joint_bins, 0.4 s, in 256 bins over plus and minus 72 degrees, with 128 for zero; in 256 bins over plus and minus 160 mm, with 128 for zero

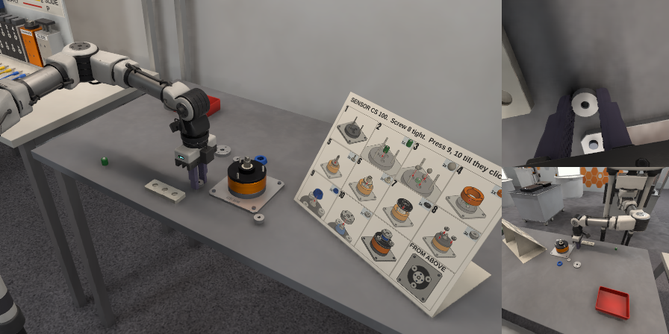R joints -17 93 95 110 -91 -84 -3, 612 -289 18, 0 0 -100, 100 1 0, 23. Torso joints 662. Base. Camera -76 -909 693, 69 46 -57, 55 -83 0

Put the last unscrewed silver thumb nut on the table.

128 128 128 128 128 128 128 88 128 128 128 128
